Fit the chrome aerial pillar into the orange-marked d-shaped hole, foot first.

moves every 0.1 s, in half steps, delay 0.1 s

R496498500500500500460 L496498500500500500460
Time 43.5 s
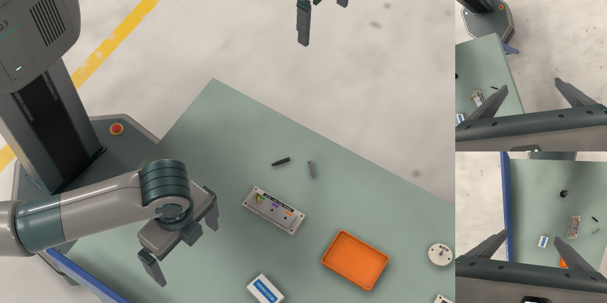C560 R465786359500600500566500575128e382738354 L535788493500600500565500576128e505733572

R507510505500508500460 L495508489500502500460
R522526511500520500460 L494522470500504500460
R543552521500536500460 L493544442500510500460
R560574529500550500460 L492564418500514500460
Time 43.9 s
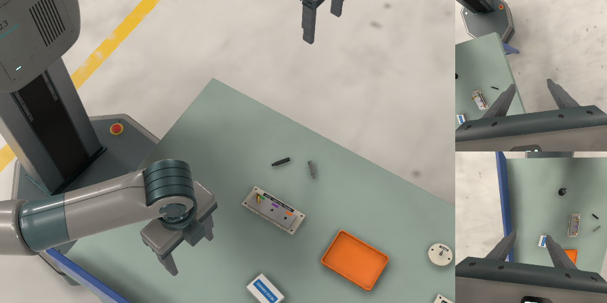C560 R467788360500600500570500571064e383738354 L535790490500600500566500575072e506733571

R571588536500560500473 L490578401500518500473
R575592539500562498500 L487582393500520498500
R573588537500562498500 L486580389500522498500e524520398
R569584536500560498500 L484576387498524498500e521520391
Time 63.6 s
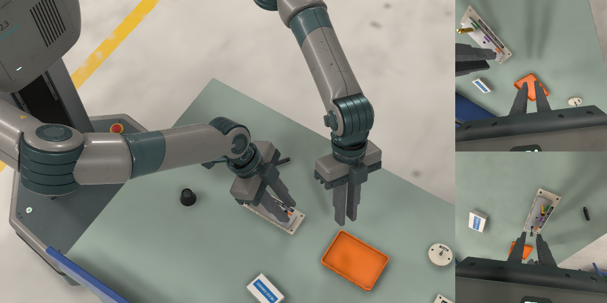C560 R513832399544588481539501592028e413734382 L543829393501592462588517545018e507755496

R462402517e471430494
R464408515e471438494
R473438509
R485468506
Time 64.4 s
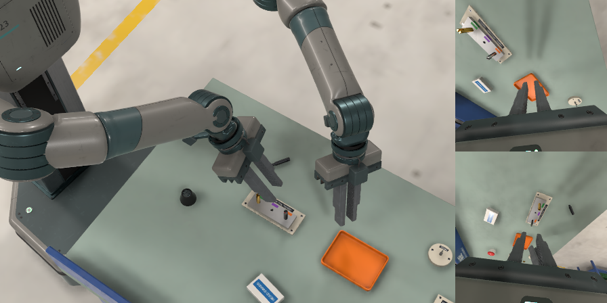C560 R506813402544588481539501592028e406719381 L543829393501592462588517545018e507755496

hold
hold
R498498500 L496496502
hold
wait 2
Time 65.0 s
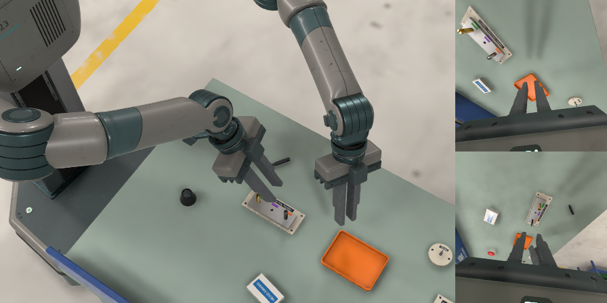C560 R506813402544588481539501592028e406719381 L543829393501592462588517545018e507755496

hold
hold
hold
hold
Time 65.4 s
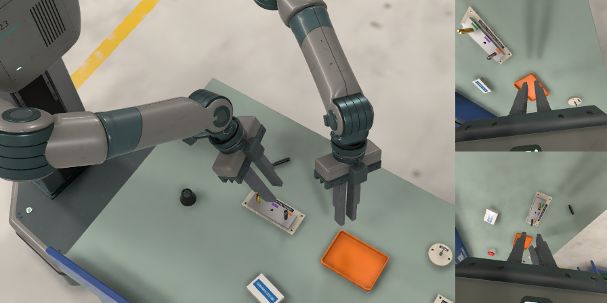C560 R506813402544588481539501592028e406719381 L543829393501592462588517545018e507755497

hold
hold
hold
hold
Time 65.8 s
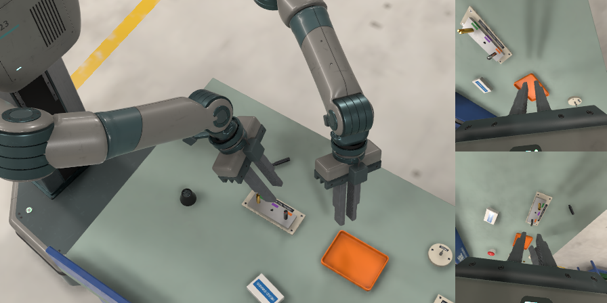C560 R506813402544588481539501592028e407719381 L543829393501592462588517545018e507755497

done
